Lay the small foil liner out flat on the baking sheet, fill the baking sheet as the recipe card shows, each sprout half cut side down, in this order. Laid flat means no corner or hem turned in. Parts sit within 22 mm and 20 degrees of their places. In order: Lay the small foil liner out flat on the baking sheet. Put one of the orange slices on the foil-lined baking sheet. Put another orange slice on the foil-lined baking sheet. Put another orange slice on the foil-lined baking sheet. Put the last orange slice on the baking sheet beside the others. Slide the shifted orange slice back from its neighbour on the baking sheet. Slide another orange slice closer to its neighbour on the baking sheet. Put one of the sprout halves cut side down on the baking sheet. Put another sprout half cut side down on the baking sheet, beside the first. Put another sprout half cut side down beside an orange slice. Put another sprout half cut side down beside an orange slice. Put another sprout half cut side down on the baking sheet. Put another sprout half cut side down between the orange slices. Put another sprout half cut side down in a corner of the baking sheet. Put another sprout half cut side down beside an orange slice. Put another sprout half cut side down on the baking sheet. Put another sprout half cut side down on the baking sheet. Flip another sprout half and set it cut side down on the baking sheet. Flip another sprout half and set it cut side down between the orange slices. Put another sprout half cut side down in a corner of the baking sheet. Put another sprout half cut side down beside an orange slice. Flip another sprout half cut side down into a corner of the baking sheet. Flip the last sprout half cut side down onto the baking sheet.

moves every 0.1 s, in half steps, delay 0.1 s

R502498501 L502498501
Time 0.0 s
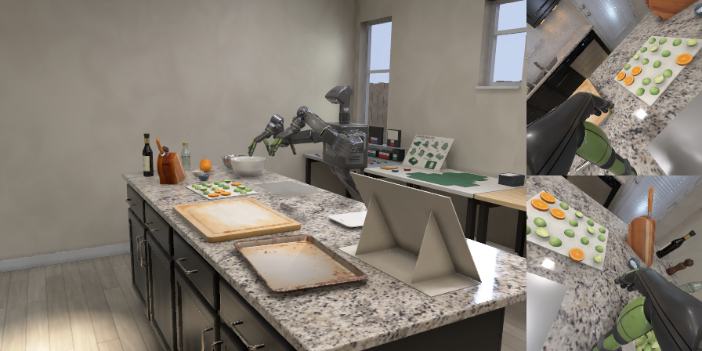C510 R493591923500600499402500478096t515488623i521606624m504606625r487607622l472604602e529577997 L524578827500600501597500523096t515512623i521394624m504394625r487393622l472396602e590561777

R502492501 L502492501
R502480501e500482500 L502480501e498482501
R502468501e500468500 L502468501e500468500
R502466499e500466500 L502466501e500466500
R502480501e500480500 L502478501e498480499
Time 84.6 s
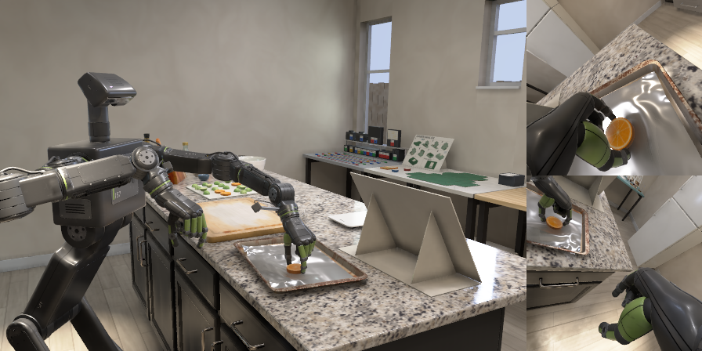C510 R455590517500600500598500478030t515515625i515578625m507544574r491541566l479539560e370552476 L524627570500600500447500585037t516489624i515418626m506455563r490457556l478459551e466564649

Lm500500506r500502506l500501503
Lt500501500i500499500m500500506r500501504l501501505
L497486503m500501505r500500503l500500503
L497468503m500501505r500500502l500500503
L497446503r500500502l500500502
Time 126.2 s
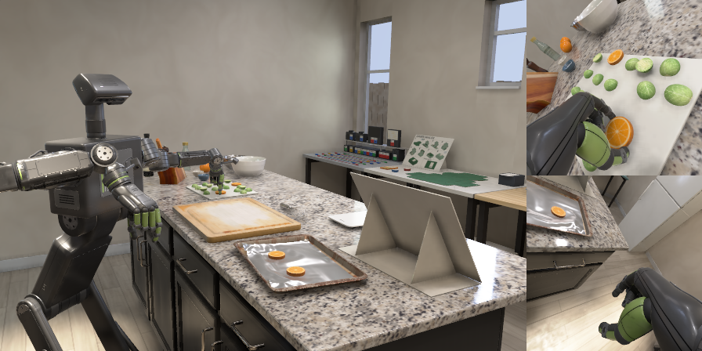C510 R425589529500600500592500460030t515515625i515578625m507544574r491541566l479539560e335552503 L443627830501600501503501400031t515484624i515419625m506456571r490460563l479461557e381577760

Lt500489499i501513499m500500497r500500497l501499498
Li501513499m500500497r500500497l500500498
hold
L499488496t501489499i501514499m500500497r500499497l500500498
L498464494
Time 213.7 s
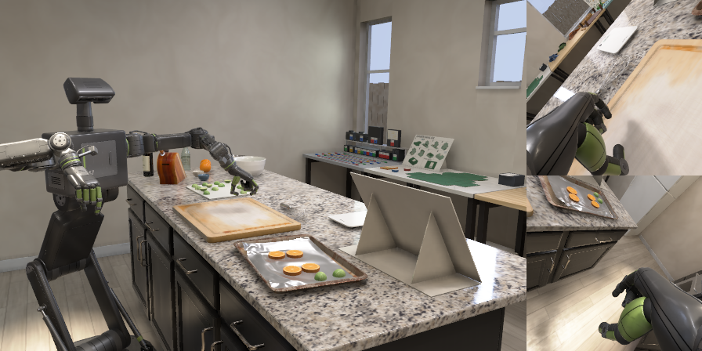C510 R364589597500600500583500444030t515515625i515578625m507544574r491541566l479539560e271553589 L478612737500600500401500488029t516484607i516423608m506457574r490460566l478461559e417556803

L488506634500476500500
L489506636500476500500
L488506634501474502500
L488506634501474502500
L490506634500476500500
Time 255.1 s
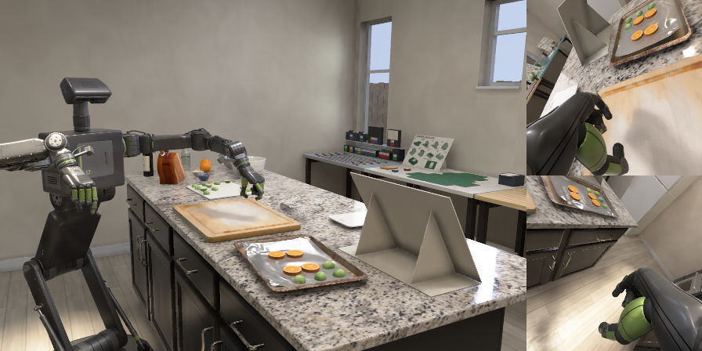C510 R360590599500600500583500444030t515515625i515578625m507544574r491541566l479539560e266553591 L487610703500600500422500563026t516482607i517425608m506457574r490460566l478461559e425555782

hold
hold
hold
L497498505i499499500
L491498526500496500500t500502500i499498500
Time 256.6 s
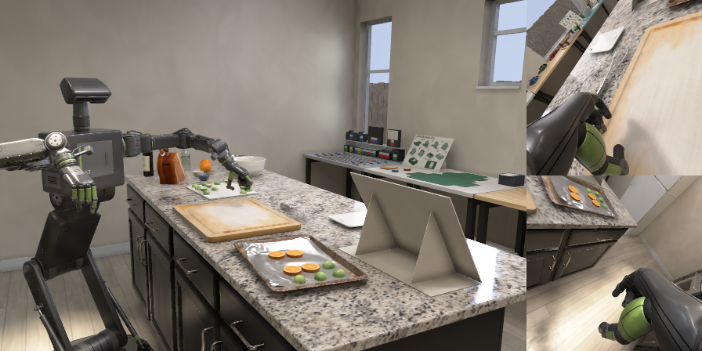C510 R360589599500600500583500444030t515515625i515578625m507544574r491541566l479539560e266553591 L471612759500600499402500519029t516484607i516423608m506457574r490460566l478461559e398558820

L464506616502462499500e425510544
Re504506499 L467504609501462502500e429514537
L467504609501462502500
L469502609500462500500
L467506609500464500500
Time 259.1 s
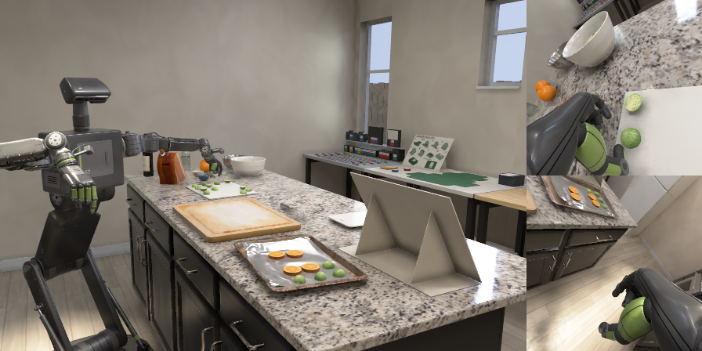C510 R360589599500600500583500444030t515515625i515578625m507544574r491541566l479539560e266553591 L431622893500600500460500408029t516484607i516423608m506457574r490460566l478461559e352565837

hold
hold
hold
L501496496
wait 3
L501508489
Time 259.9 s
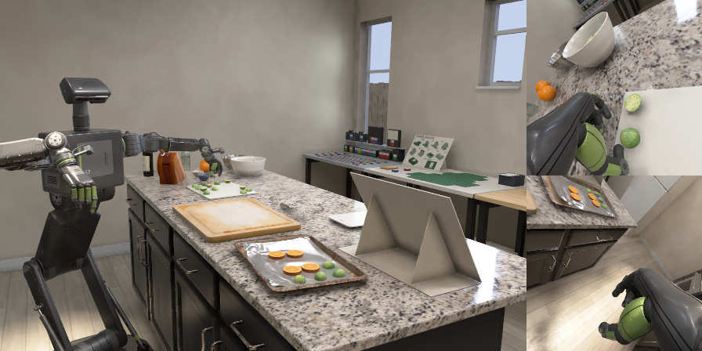C510 R360589600500600500583500444030t515515625i515578625m507544574r491541566l479539560e266553590 L431622893500600500460500408029t516484607i516423608m506457574r490460566l478461559e352565837

L504522484
L502534487
L504538491
L500532494
L499520496
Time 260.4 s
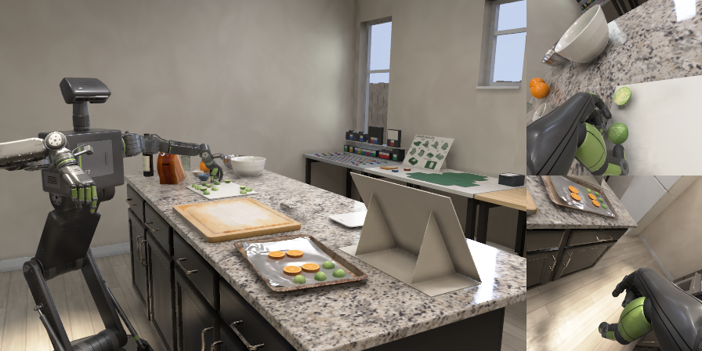C510 R360589600500600500583500444030t515515625i515578625m507544574r491541566l479539560e266553590 L432630891500600500460500408029t516484607i516423608m506457574r490460566l478461559e353567837

L499508498
hold
hold
Lt501495500i501506501
Lt501488500i501512501
hold
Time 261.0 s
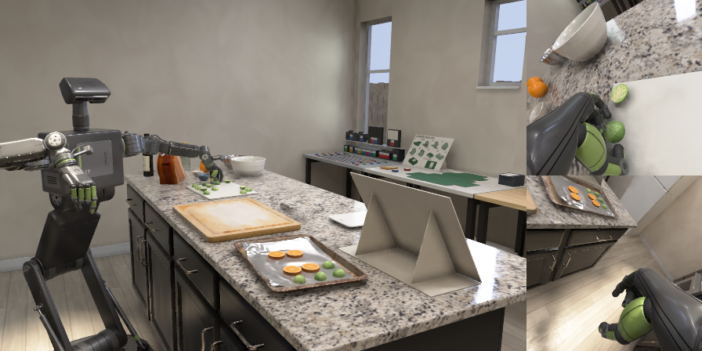C510 R360589599500600500583500444030t515515625i515578625m507544574r491541566l479539560e266553590 L432631890500600500460500408028t516483607i516423607m506457574r490460566l478461559e353568837

L498502499t501491500i501512501
Lt500502499i500501499
Li501502498m500500497r500500498l501499498
Lr500500497
Lt500497499i501504500m500500497l501500497
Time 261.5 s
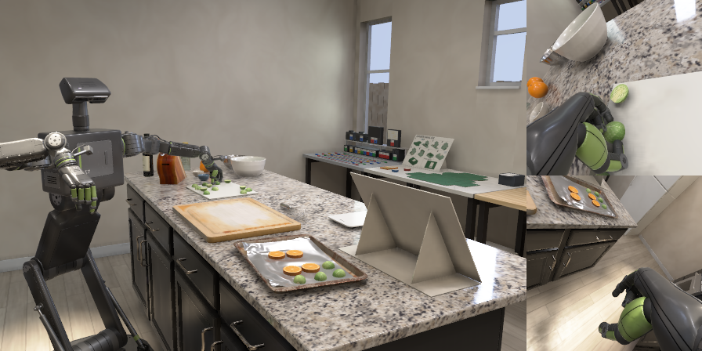C510 R360589599500600500583500444030t515515625i515578625m507544574r491541566l479539560e266553591 L432632890500600500460500408019t517478606i517432607m506457573r490460565l479461558e353568837

Lt500497500m500500497r500500497l500500498
hold
Lt500498499m500500497r500500497l500499498
L499500498
L499486498i500504499m500500497r500499498l500499498
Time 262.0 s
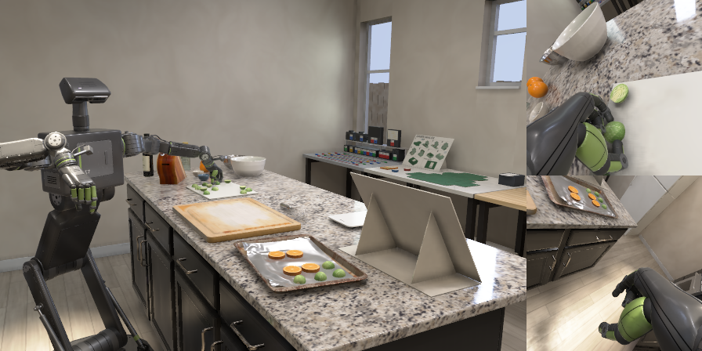C510 R360589599500600500583500444030t515515625i515578625m507544574r491541566l479539560e266553590 L432632890500600500460500408018t517477607i518432608m506457569r490460561l479460556e353568837

L499466498
L498440499
L498422499
L498422499
L499434496
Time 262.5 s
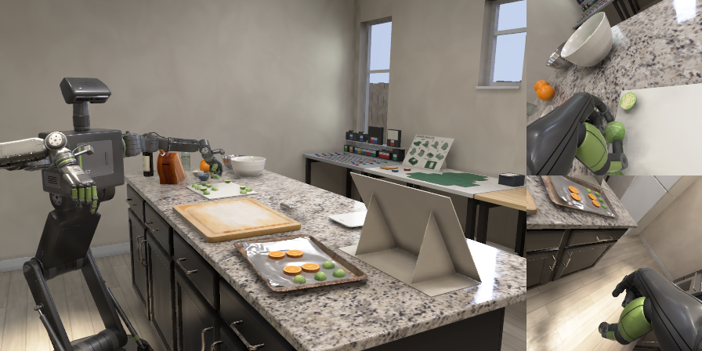C510 R360589600500600500583500444030t515515625i515578625m507544574r491541566l479539560e266553591 L432621891500600500460500408018t517477607i517432608m506457566r490459559l478459554e351564837

L501450498
L501466498
L501482498
L499492498
hold
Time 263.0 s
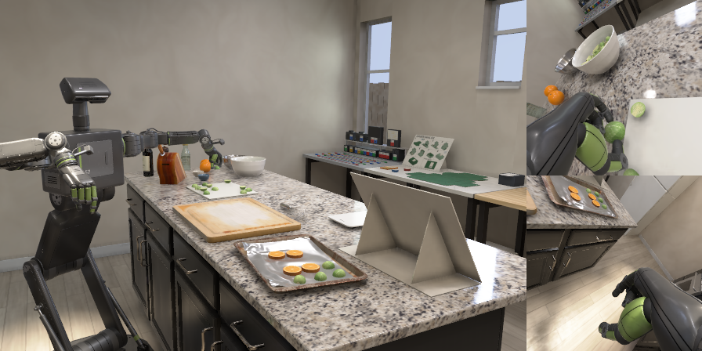C510 R360589600500600500583500444030t515515625i515578625m507544574r491541566l479539560e266553590 L432609890500600500460500408018t517477607i517432608m506457566r490459559l478459554e351560837

hold
hold
B503498500
B509494500
B517490500
B524487500
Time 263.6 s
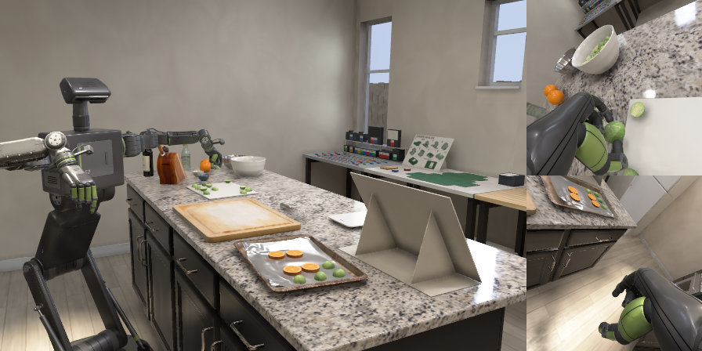C510 R360589599501600499583499444030t515515625i515578625m507544574r491541566l479539560e267553589 L432609890500600499460499408018t517477607i517432608m506457566r490459559l478459554e352560836

B529483500
B535479501
B541476501
B546473501
B549471500
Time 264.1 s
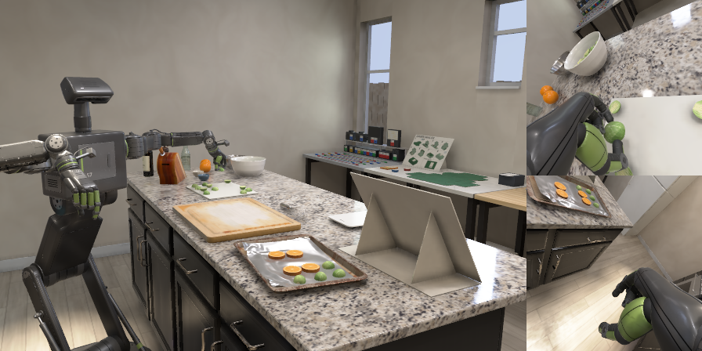C510 R371589578500600500583499444030t515515625i515578625m507544574r491541566l479539560e279553566 L442609869500600500460500408018t517477607i517432608m506457566r490459559l478459554e362560813

B553468500
B557466501
B559465501
B562464501
B562464500
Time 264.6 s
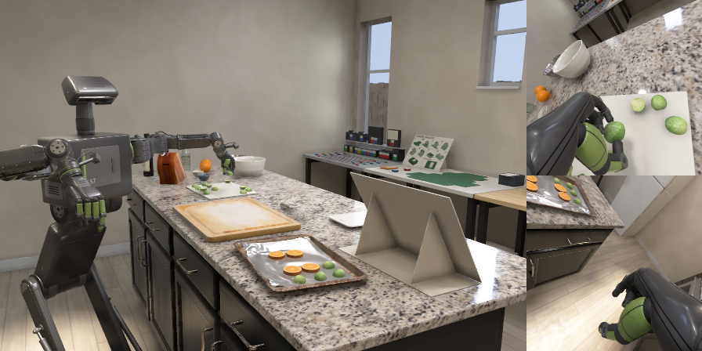C510 R385589550500600500583499445030t515515625i515578625m507544574r491541566l479539560e291553540 L455609841500600500461500408018t517477607i517432608m506457566r490459559l478459554e375560787

B562464501
B561464501
B560465501
B557466500
B554468500
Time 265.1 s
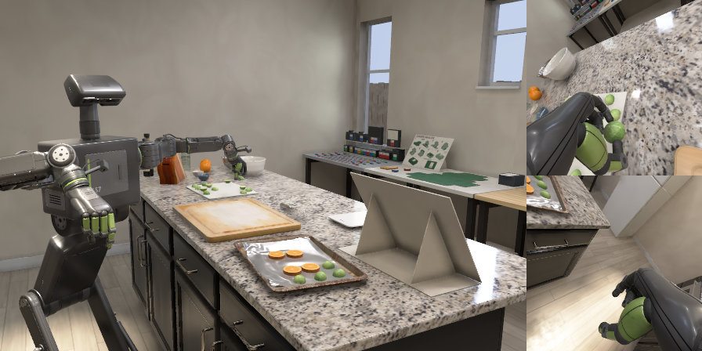C510 R402589515500600500583500445030t515515625i515578625m507544574r491541566l479539560e309553505 L472609806500600500461500408018t517477607i517432608m506457566r490459559l478459554e391560753

B551470501
B546473501
B541476500
B536479500
B531482500
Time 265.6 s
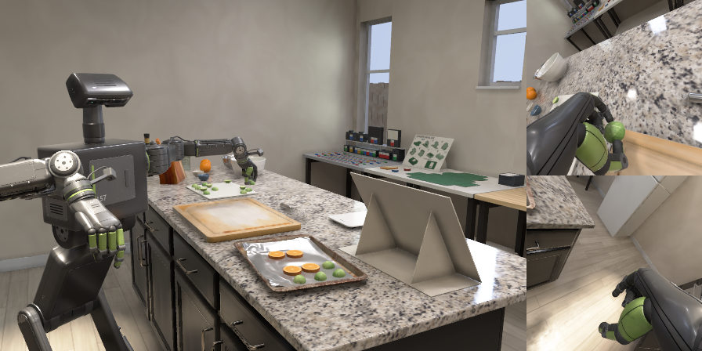C510 R417590485500600500584500445030t515515625i515578625m507544574r491541566l479539560e324553474 L487609776500600500461500408018t517477607i517432608m506457566r490459559l478459554e407560721

B524485500
B517489500
B511493501
hold
hold
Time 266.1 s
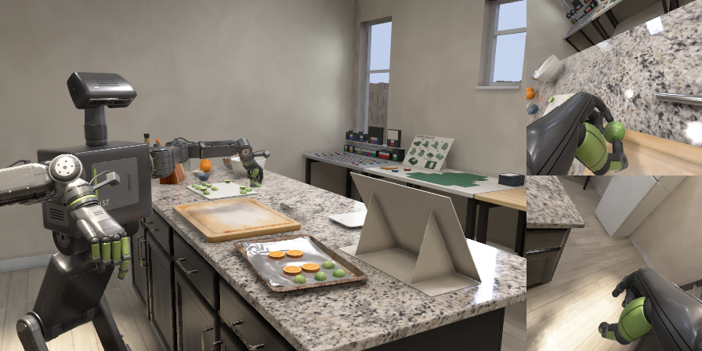C510 R422590474500600500584500445030t515515625i515578625m507544574r491541566l479539560e329553465 L491609766500600500461500408018t517477607i517432608m506457566r490459559l478459554e411560712

hold
hold
hold
hold
hold
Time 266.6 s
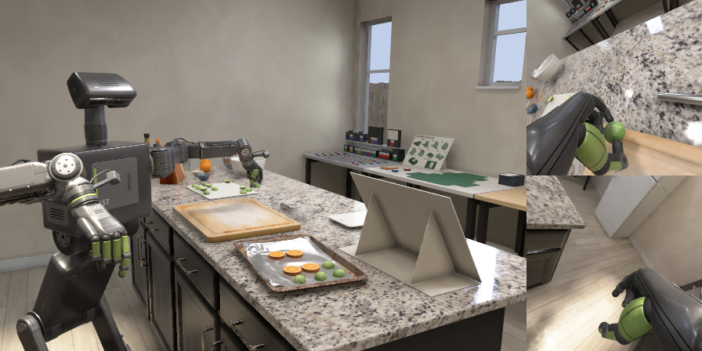C510 R422589475500600500584500445030t515515625i515578625m507544574r491541566l479539560e329553465 L491609767500600500461500408018t517477607i517432608m506457566r490459559l478459554e411560712

hold
hold
hold
L507498473500506500500
L515498444500514500500
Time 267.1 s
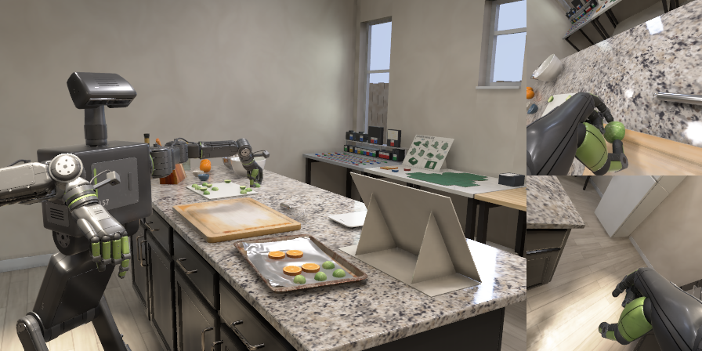C510 R422589475500600500584500445030t515515625i515578625m507544574r491541566l479539560e329553465 L491609766500600500461500408018t517477607i517432608m506457566r490459559l478459554e411560712

L525500412502522499500
L531500391502530499500
L536502384500536500500
L535502388498538501500
L532502393498538501500e506504500
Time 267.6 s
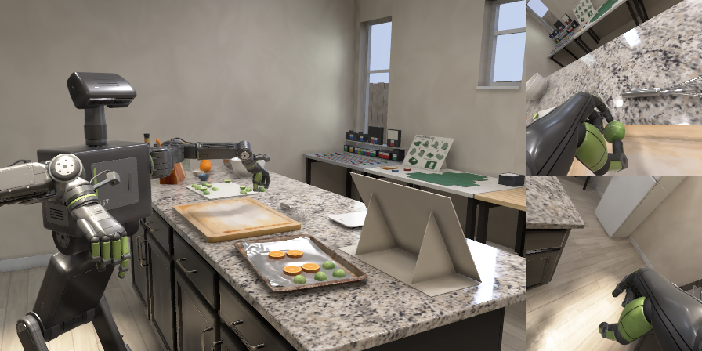C510 R422589475500600500584500445030t515515625i515578625m507544574r491541566l479539560e329553465 L498610743500600501441501419018t517477607i517432608m506457566r490459559l478459554e407560712

L529502398500538500500e508506500
L530502400500538500500e515504500
L529500404500538500500e516504499
L528502407500538500500
L527502411500538500500
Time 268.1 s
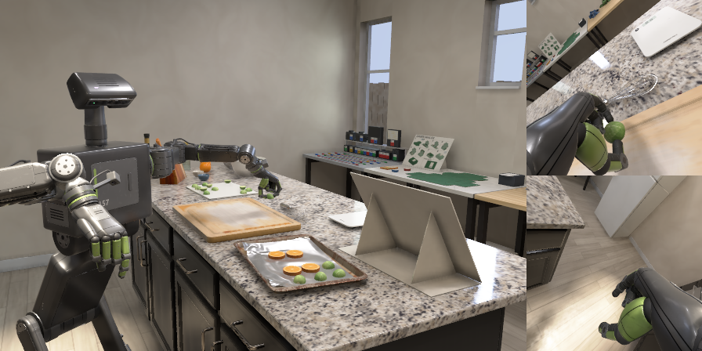C510 R422589475500600500584500445030t515515625i515578625m507544574r491541566l479539560e329552465 L508611713500600501415500448018t517477607i517432608m506457566r490459559l478459554e411561712

L527504411498538501500
L525500414498538501500
L523500414500538500500
L525500414499538498500e534502496
L525502414499538498500e538504495
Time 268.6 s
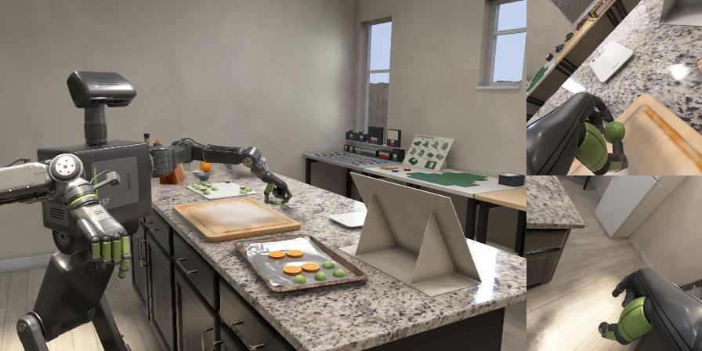C510 R422589475500600500584500445030t515515625i515578625m507544574r491541566l479539560e329552465 L515612690500600500402500481018t517477607i517432608m506457566r490459559l478459554e420560712

L525502414500538500500e545504491
L523500414500538500500
L526498416499538498500
L525504414500536500500
L527502411498536501500
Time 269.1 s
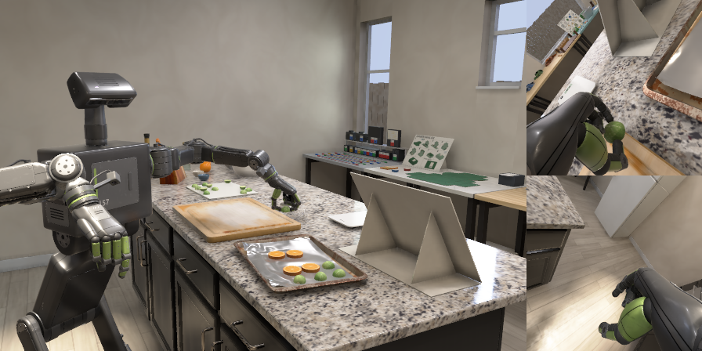C510 R422589474500600500584500445030t515515625i515578625m507544574r491541566l479539560e329553465 L522613667500600501401500516018t517477607i517432608m506457566r490459559l478459554e434560709

L526500409500538500500
L526500409499538498500
L525502406499538498500
L526502403500538500500
L529500398500536500500
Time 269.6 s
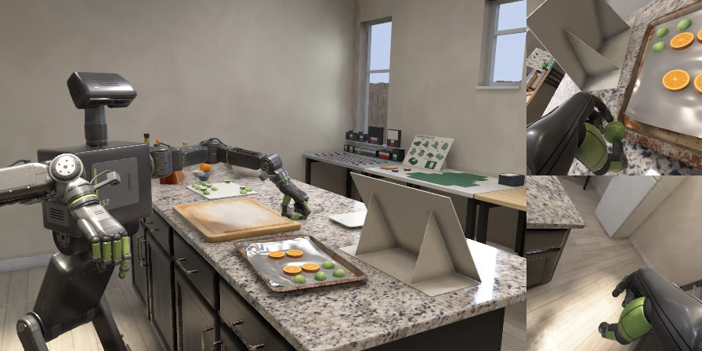C510 R422589474500600500584500445030t515515625i515578625m507544574r491541566l479539560e329553465 L529615644500600500412500547018t517477607i517432608m506457566r490459559l478459554e448559702

L531500391498536501500
L533502382498538499500
L533502381499536498500e579496421
L529500390499528498500e569496422
L527498405499520498500e554498428
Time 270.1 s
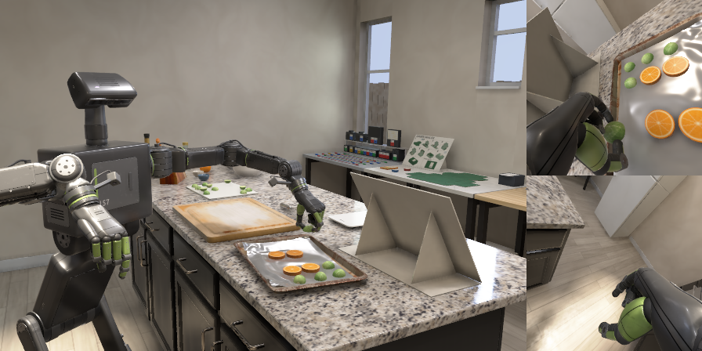C510 R423589474500600500584500445030t515515625i515578625m507544574r491541566l479539560e329552465 L539616614499600500433499574018t517477607i517432608m506457566r490459559l478459554e470558685

L518500431e537502442
L512498453e524500462
L504498478e511500480
Le504500493
hold
